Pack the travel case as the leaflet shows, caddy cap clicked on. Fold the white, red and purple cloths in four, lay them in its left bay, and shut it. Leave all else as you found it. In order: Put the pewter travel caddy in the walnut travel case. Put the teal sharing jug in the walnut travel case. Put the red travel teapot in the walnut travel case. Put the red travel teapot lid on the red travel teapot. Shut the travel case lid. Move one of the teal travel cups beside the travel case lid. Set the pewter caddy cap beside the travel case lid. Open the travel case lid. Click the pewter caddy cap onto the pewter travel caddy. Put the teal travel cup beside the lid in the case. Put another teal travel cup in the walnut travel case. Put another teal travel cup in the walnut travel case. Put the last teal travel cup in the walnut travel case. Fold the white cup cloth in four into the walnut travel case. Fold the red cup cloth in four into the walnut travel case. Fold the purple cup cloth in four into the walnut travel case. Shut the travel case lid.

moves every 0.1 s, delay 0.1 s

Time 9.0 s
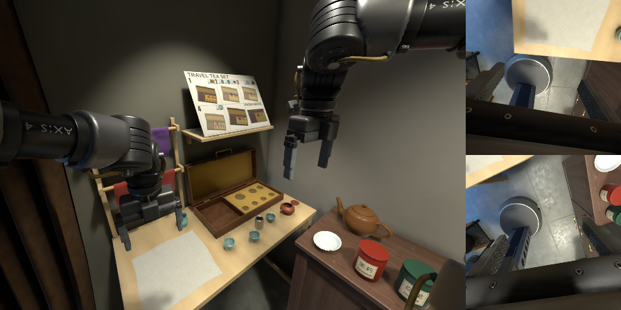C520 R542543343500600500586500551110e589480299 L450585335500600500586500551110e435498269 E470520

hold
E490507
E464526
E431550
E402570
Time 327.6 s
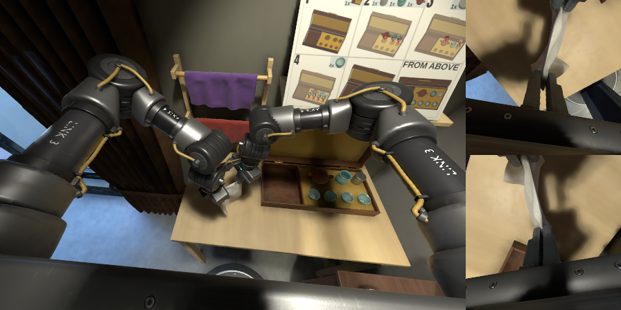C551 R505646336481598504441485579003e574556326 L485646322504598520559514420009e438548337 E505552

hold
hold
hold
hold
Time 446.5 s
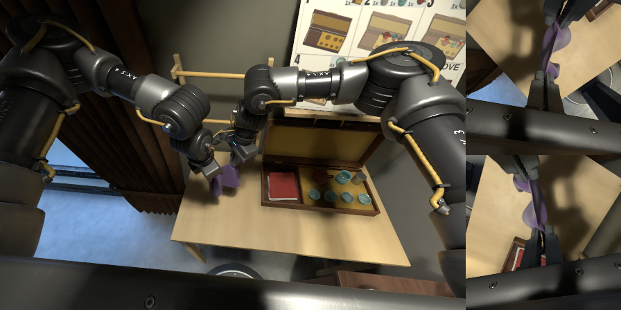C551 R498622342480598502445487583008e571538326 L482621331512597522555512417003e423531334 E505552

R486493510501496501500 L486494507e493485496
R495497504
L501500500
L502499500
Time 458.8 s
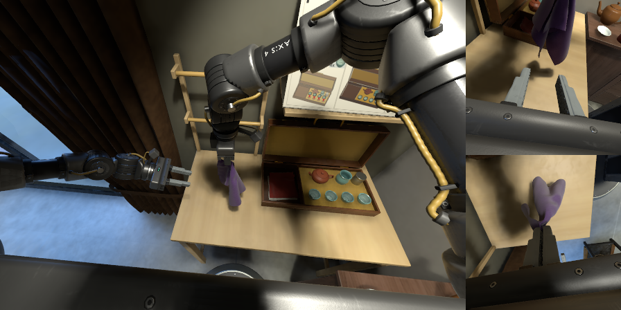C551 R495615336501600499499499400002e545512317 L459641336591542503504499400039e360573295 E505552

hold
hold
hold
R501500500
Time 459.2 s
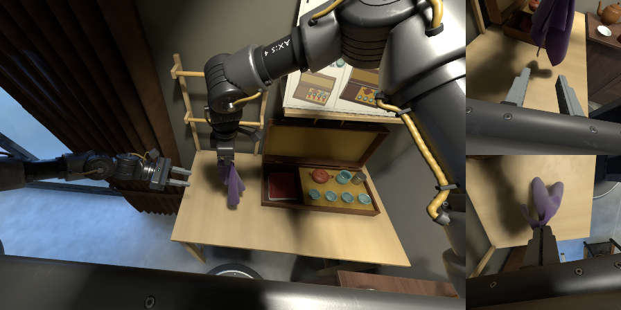C551 R495614336501600499499499400002e545512317 L459641336591542503504499400039e360573295 E505552

hold
hold
hold
hold
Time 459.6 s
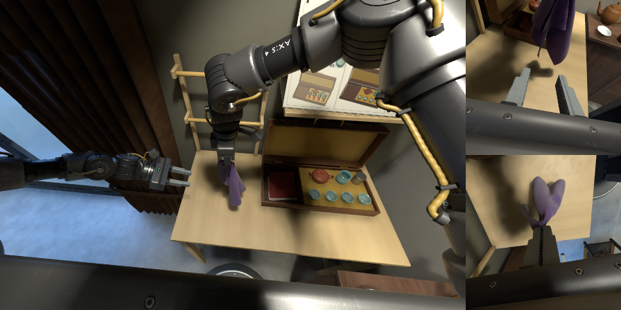C551 R495615336501600499499499400002e545512317 L459641336591542503504499400039e360573295 E505552

hold
hold
hold
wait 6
R500492500 L504500501501499495496
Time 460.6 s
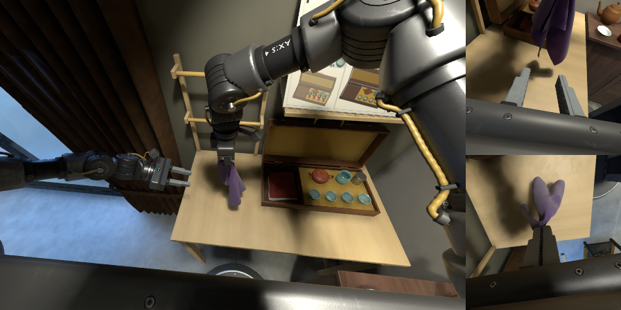C551 R495614336501600499499499400002e545512317 L459641336591542503504499400039e360573295 E505552

R500485500 L509500502501499490500
R501481500 L511500503501498488500e507516501
R501481499 L511500504501498488496
R500481500 L511500504501498488500
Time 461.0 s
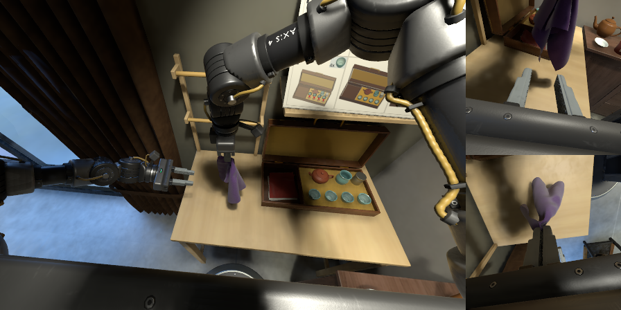C551 R495609336501600500499500400002e546509316 L462642337595530506506500400033e362577295 E505552

R500481500 L510500504501499488497
R500480500 L510500503501499487500
R500481499 L510500503501498487500
R500481500 L511500503501498487500
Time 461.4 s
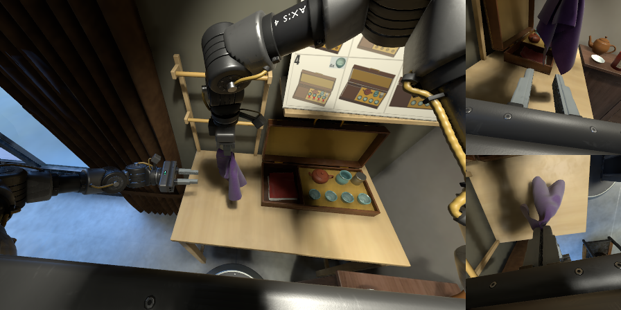C551 R495601336501600499499499400002e547503314 L466642339599513507507500400030e365586295 E505552

R500481500 L510500504501498488500
R501481500 L510500504501499488500
R501481500 L510499504501499488500
R500481500 L510499504501498488500
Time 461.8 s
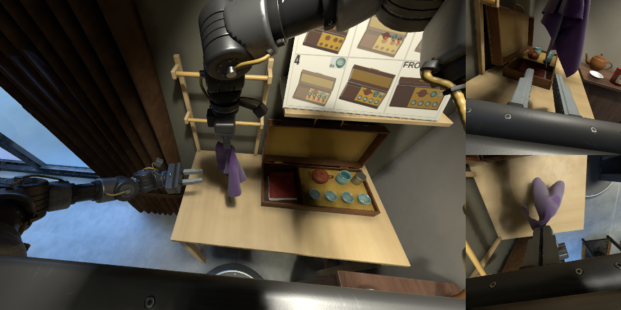C551 R495593336501600499499499400002e548499311 L470642340599496509509500400030e371596293 E505552

R500482500 L509500504501498488500
R500488500 L506500502500499492500
hold
hold
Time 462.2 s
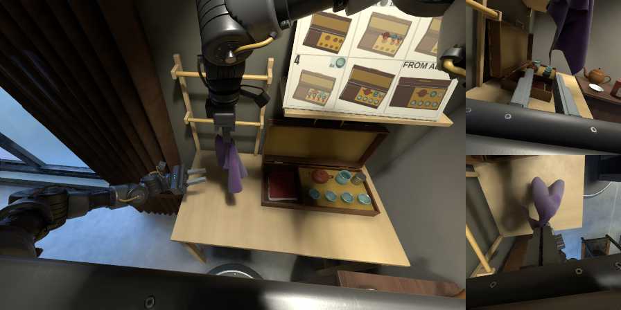C551 R495587336501600499499499400002e548495309 L473642342598483511511500401030e377605292 E505552

hold
hold
hold
L509499497500501500500
L517497496500502500500
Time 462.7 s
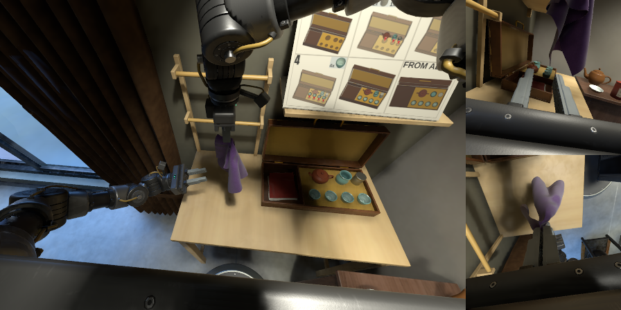C551 R495587336501600499499499400002e548495308 L473642342598483511511500401030e377606291 E505552

L522496495500503500500
L521497496500503500500
L522497495500504500500
L521497495
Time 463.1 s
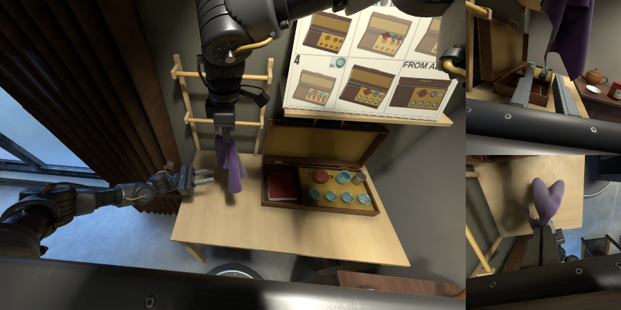C551 R495587336501600499499499400002e548495308 L482641340598482507507499400030e380606294 E505552

L518497497500502501500
L515498499e508499509
L512499501
L512500501500500500500
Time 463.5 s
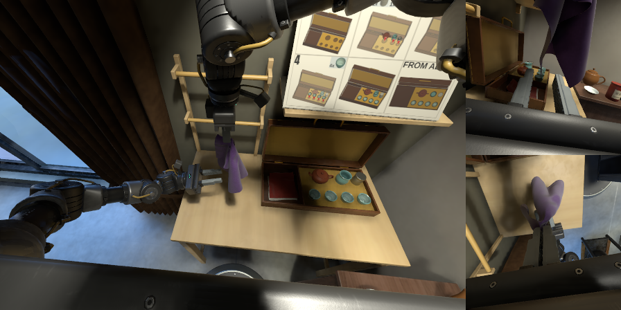C551 R495587336501600499499499400002e548495308 L489640339598483504504500400030e384606297 E505552

L513499500
L513499500
L512499500
L512499500
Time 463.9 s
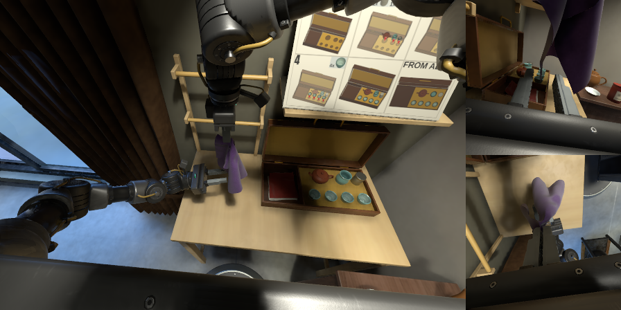C551 R495587336501600499499499400002e548495308 L494639339598483504504500400030e387607299 E505552

L513499500
L513499500
L513500500
L513499500
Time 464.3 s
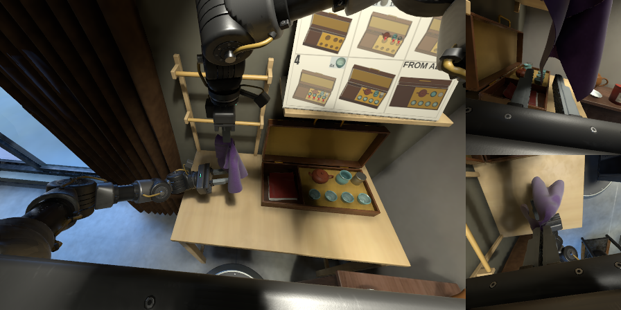C551 R495587336501600499499499400002e548495308 L499639339598483504504499400030e390608300 E505552

L512499500
L511499500
L508500500
hold
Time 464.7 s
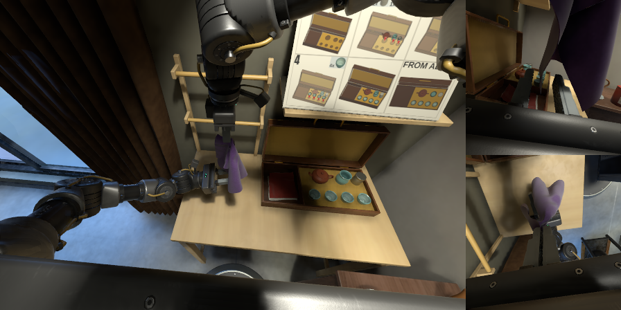C551 R495587336501600499499499400002e548495308 L504639339598483504504500400030e393610302 E505552

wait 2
L500500500500500500496
L500500500
hold
L500500500500500500496
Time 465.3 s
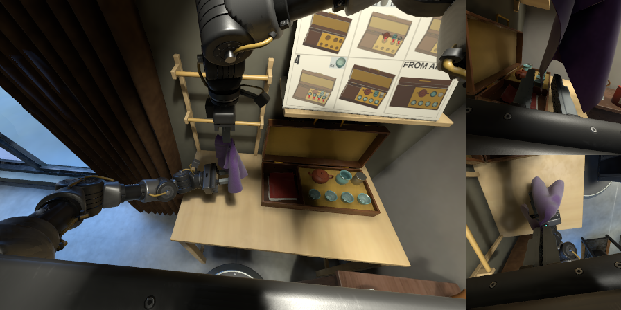C551 R495587336501600499499499400002e548495308 L504639340598483504504500400026e394610302 E505552

hold
L500500499500500500496
hold
L500500500500500500496
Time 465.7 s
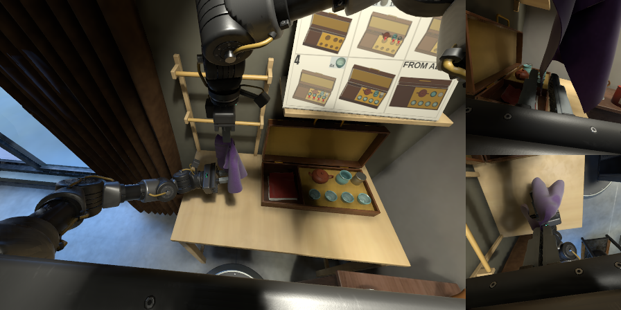C551 R495587336501600499499499400002e548495308 L504639339598483504504500400018e394610302 E505552

hold
L500499500500500500496
hold
L500500500500500500497
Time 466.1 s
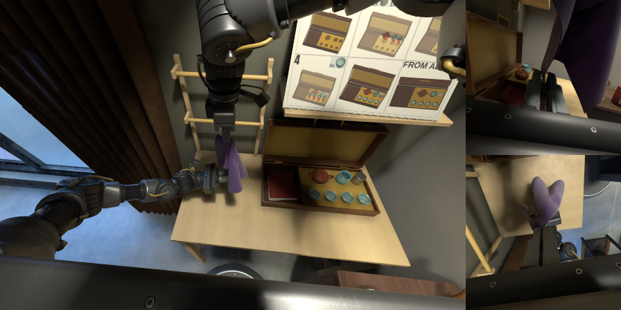C551 R495587336501600499499499400002e548495308 L504639339598483504504500400009e394610302 E505552

hold
L500500500500500500497
hold
hold
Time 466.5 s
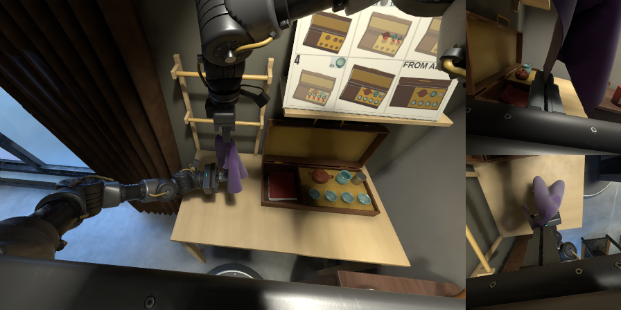C551 R495587336501600499499499400002e548495308 L504639339598483504504499400002e394610302 E505552

hold
hold
L500500499500500500506
hold
hold
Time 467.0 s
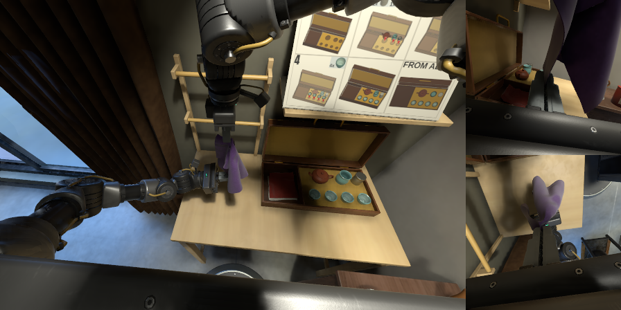C551 R495587336501600499499499400002e548495308 L504639339598483504504500400002e394610302 E505552

hold
R501500499 L500499500500500501500
R503501499 L495496500500500504500
R505501499 L490492499500501509500
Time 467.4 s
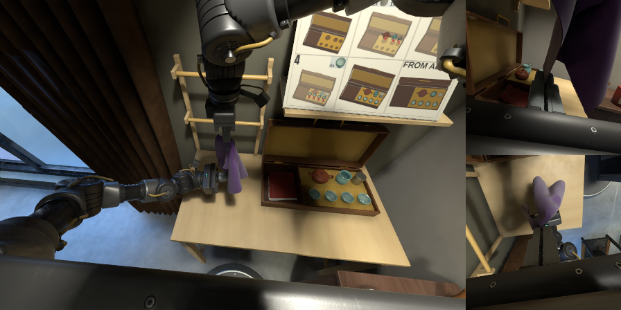C551 R495587336501600499499499400002e548495308 L504639339598483504504499400002e394610302 E505552

R507502498500501500500 L487490499500501511500
R507502498 L487490499500501512500e478469510
R508502498 L487491498500501512500e480469509
R508501498 L487490499500501512500
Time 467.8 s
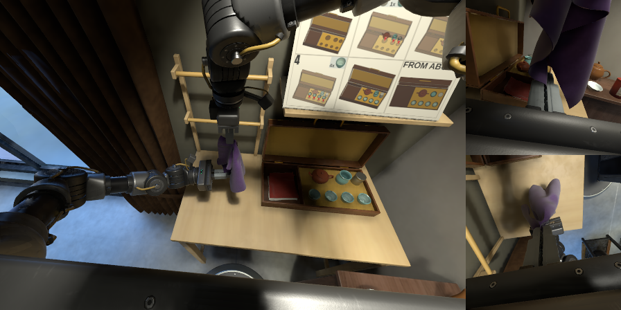C551 R498588336501600499498499400002e551495309 L500635339600496503503500400002e386600305 E505552

R507502498500501500500 L486490499500501511500
R507502498 L486490498500501511500
R507502498500501500500 L486489498500501511500
R507501498 L487489499500502512500
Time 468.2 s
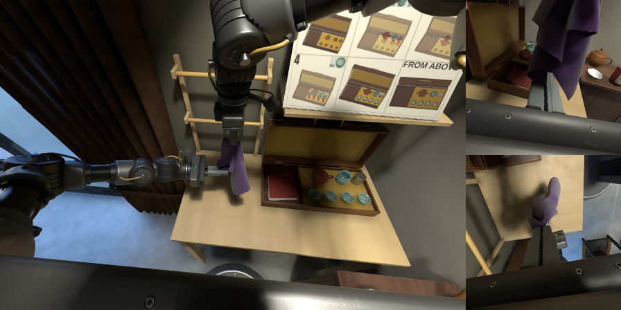C551 R500589335501600499497499400002e553495309 L494631338599513503503500400002e378588306 E505552

R507502498500501500500 L487490499499502512500
R508502498 L487489499499501512500
R508503498500501501500 L487488498500501512500
R507504497 L488486498501501512500
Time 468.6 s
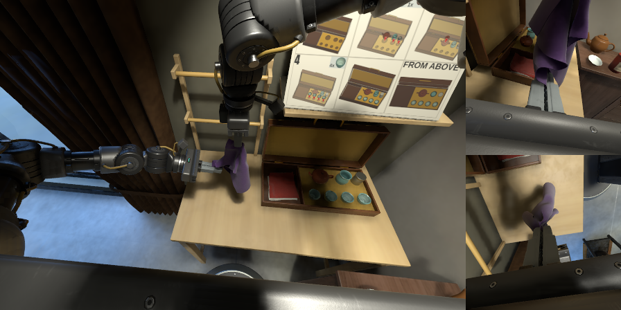C551 R503590334500600499496499400002e556495310 L489627338596529501501499400002e373577307 E505552

R507505497500501502500 L488485498500501512500
R508505497 L488484498500501513500
R509505498500501502500 L488484498500502513500e497468505
R508505497500501502500 L489485498500502513500
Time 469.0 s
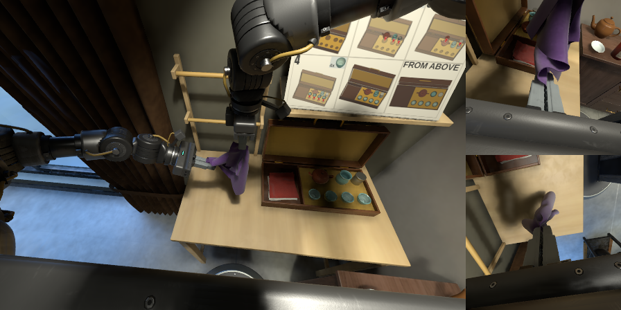C551 R506592333498600500495499400002e561496311 L483621337589545500500500400002e369566308 E505552

R508505497 L489485499500501513500
R508505497500501501500 L488484498500501513500
R507505497501502502500 L487484498500501513500
R507505497 L487484498500502513500
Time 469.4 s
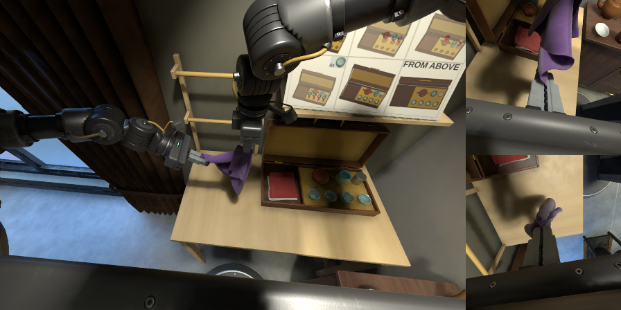C551 R509594332496600500494499400002e566497312 L478615336580560499499500400002e369554310 E505552

R508505497500501502500 L488484498501502513500
R509505498e510500500 L489484498501501512500
R508505498500501502500 L488484498500501513500
R507504497 L488485498500501512500
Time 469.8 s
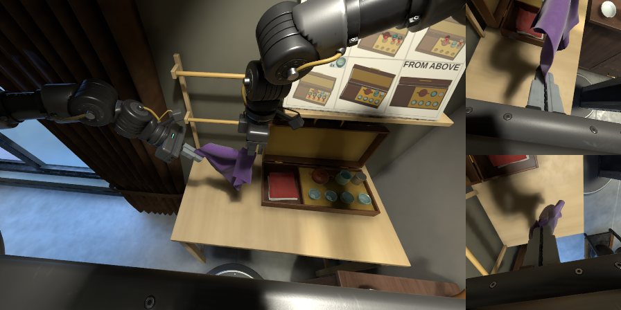C551 R513596331493600500492499400002e571498312 L473608336568574498497500400002e370543311 E505552

R504503498500501501500 L492490499500501508500
R502501499
hold
hold
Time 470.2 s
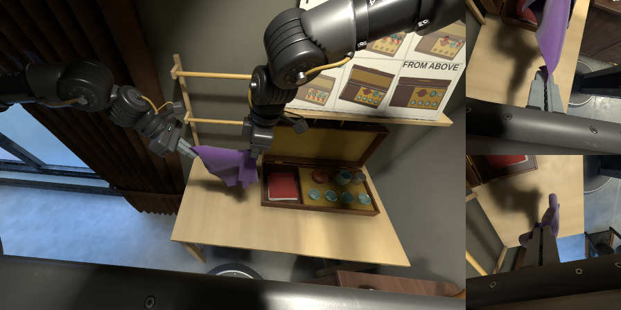C551 R514597331492600500490500400002e573499313 L470604335558581498496500400002e372536312 E505552

hold
R500500500500500500538
hold
hold
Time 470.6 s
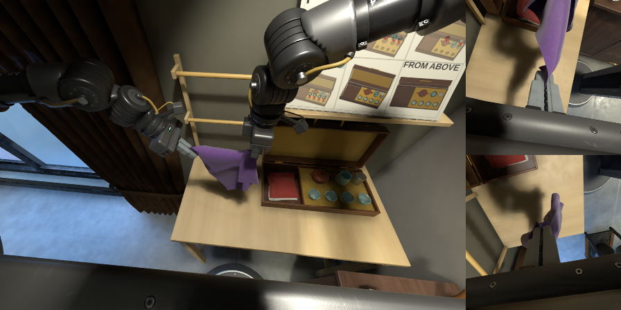C551 R515597331492600500490500400008e573499312 L470604335559581497496500400002e373537312 E505552

hold
hold
hold
hold
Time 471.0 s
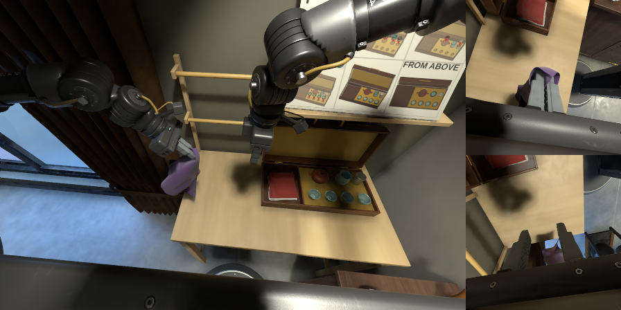C551 R515597331492600500490499400040e573499312 L470604335559581497496500400002e373537312 E505552

hold
hold
R503503497501500505500 L498494499500501505500
R505507494501500510500 L495488498501502510500
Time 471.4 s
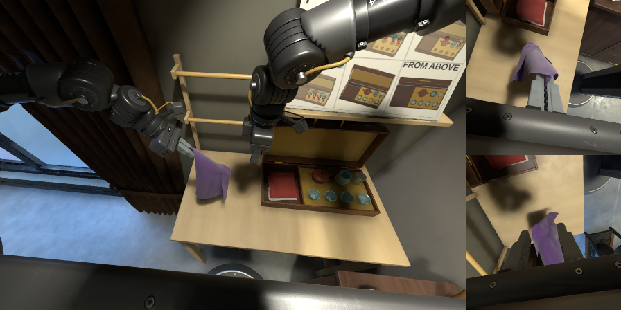C551 R515597331492600500490500400040e573499312 L470604335559581498496500400002e373537312 E505552

R509509492501500513500 L495484497501502513500
R510509492501500513500 L497484497501502514500e520468507
R509509493501500512500 L496484497501502514500
R507509493501500512500 L493484497501502513500
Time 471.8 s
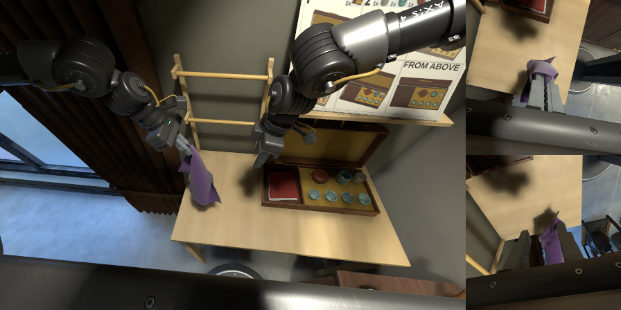C551 R517601328477597502491500400040e587504313 L468599334546589497494500400002e378527314 E505552

R505508493502500512500 L492484497501502513500
R504509493501500513500 L493485498501502513500
R501512496501500514500 L496488498500501511500
R496517498501500516500 L499491499500500509500
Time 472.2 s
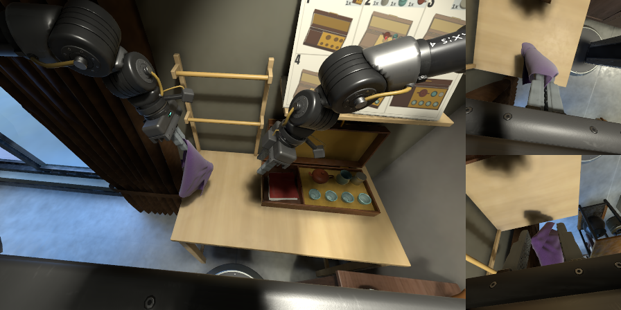C551 R520604325460592504491500400040e603513312 L465592333528596498491500400002e387515316 E505552

R492519499502500517500e526540499 L500493500501500507500
R490518499502500516500 L499494500501500507500
R489517499502500516500 L498494499501500507500
R490517499502500517500 L498493498500500507500
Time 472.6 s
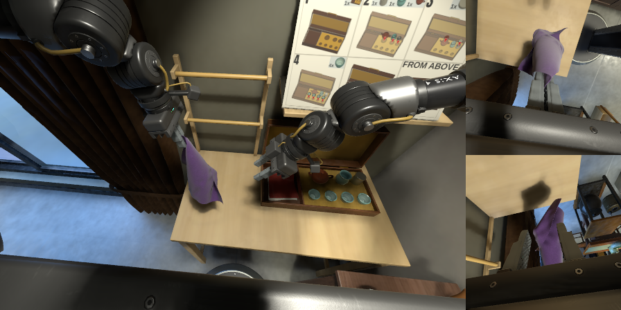C551 R517612325441581505491500400040e613529311 L464589333517598498491500400002e393509317 E505552

R492517499502500517500 L500492498500501507500
R492517499501500517500 L500493499501501507500
R492517499501500517500 L500493500501500507500e518483498
R491516499502500517500 L499493499501500507500e519481496
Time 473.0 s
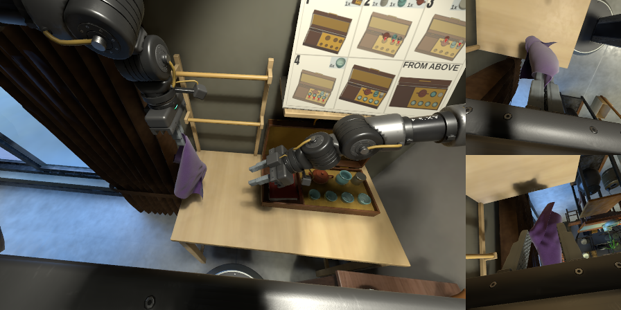C551 R513619324424565507491500400040e622548308 L464586332508600499490500400002e400504318 E505552

R491516499502501517500 L498493499501500507500e520481495
R492516498502501516500 L498493499501500507500e519482495
R493516499502500516500 L499492499500500507500e519483495
R493516499502500516500 L500493499500500507500e519484495
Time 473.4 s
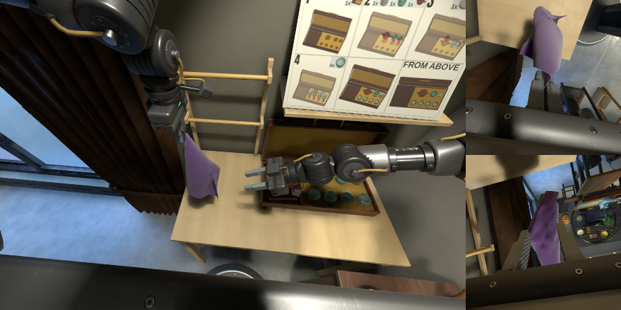C551 R509625324411545508491500400040e626566303 L464584332498600500491500400002e408497316 E505552

R496511500501500511500 L500496499e512490496
hold
hold
L498500500
